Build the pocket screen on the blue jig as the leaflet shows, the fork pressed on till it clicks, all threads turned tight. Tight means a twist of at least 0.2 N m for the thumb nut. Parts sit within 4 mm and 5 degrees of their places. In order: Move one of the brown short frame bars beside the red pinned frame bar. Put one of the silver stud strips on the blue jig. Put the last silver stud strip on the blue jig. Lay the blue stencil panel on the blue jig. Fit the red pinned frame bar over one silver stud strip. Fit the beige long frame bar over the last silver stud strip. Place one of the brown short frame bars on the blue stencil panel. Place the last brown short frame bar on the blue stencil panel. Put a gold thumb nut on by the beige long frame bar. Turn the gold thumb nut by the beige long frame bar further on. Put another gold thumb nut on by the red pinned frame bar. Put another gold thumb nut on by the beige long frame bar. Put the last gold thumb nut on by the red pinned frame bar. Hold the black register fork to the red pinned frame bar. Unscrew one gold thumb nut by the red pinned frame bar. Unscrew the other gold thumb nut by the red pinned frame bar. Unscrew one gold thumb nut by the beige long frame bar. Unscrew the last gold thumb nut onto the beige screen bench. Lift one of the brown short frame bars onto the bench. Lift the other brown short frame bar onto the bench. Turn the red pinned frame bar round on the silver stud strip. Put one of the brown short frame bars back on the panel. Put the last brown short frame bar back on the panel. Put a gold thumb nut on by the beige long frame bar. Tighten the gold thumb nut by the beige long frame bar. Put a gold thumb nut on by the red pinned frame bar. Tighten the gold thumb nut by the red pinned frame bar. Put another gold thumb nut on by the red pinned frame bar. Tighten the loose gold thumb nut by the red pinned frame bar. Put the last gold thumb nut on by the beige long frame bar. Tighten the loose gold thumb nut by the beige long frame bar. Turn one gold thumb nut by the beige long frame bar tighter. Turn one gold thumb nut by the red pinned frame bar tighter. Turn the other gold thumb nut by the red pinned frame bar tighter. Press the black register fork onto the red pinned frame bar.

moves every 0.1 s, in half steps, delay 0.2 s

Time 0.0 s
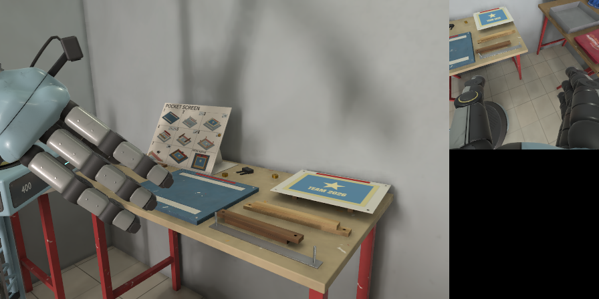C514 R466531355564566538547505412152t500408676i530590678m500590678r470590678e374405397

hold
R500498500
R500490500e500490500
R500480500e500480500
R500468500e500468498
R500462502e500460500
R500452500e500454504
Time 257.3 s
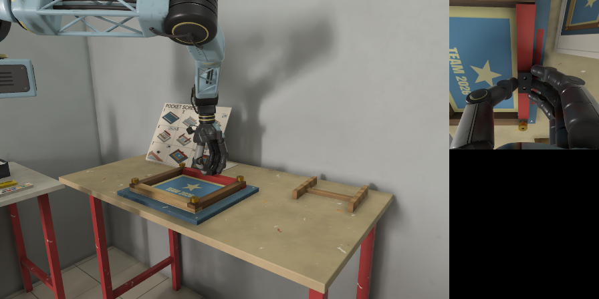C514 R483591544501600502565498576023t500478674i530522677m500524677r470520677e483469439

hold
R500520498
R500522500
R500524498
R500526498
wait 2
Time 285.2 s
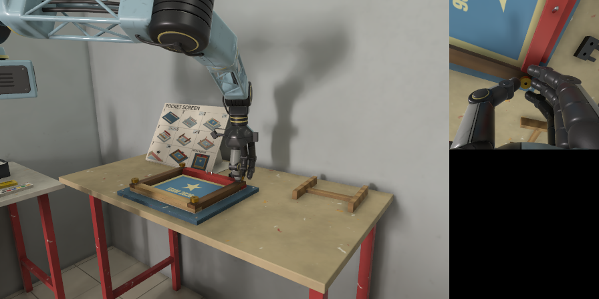C514 R511589521501600503536497593019t500481674i530515676m500524679r470513676e480474417

R500498500t500507498m500488496
R500496500
R500494500
hold
R498496500
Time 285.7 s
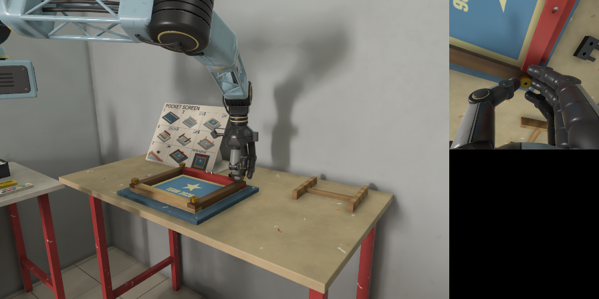C514 R511588521501600503536497593019t500481674i530515676m500523679r470513676e480474417

Rt500506498
hold
hold
R500492500t500505499i500500501r500501501
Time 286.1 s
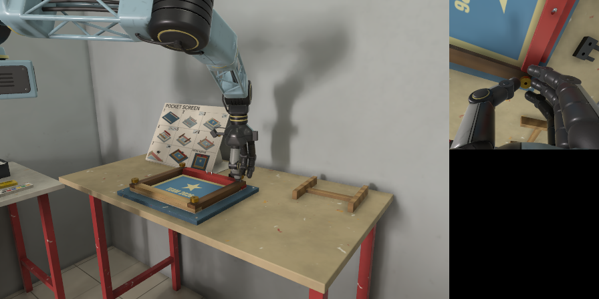C514 R510588521501600503536497593019t500481675i530515676m500523679r470513676e480473417

R500482500
R500476500
R500478500m500490497
R502486500t500505499i500501500m500491498
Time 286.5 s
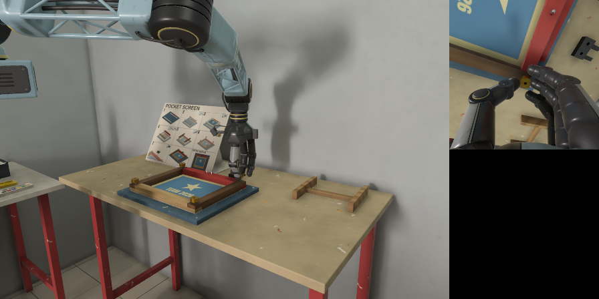C514 R510586521501600503536497593019t500480675i530515677m500523679r470514677e480472417

Rt500503499i500502500m500492498r500501500
Rt500502499m500493498
Rt500502499i500502501m500494498r500502501
Rt500502500i500502501r500502501
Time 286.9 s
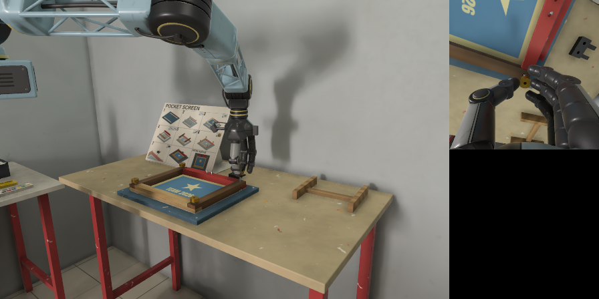C514 R511583521501600503536497593020t500479676i530516677m500523679r470514677e480470416

R503496506500504500500t500503499
R510488517500508500500t500504499
R524484537500520500500t500504499
R539490561500536500500t500503499m500495499e509514559
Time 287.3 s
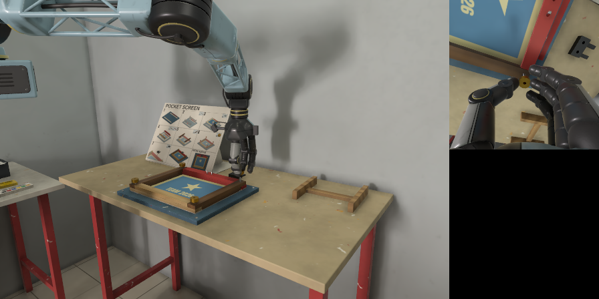C514 R511583522501600503538497592021t500478676i530518678m500522678r470516678e480470417

R549500578500550500500
R553506583498558500500t500502499
R548516574500558498500i500501500m500496499r500501500
R536538557500552498500
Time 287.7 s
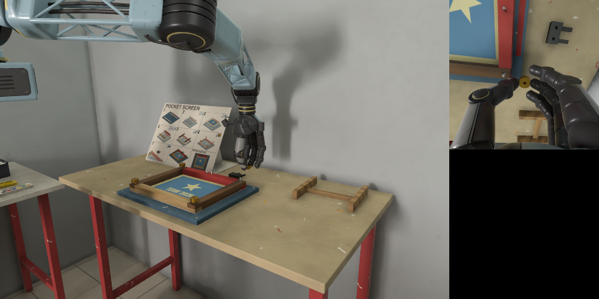C514 R519581534501600502561498579021t500478676i530518678m500522679r470516678e482472428

R524556535500540498500
R514560520500528498500t500504499m500495499
R503556508500516496500t500505498i500499499m500495498r500499499
R500546500t500506498m500494498
